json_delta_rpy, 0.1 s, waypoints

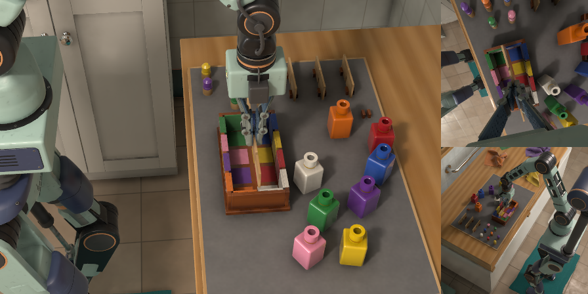R 453 -29 111, 1 -1 -100, 100 1 1, 3. Base. Camera 333 -857 1037, 5 65 -76, 100 -8 0

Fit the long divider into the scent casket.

{"arm": {"position": {"x": 0.0, "y": 0.0, "z": -4.0}, "rotation": {"roll": -2.1, "pitch": 0.2, "yaw": 0.0}, "grip": 0.00}, "base": {"forward": 0.3, "left": 0.5, "turn_left": 0.0}}
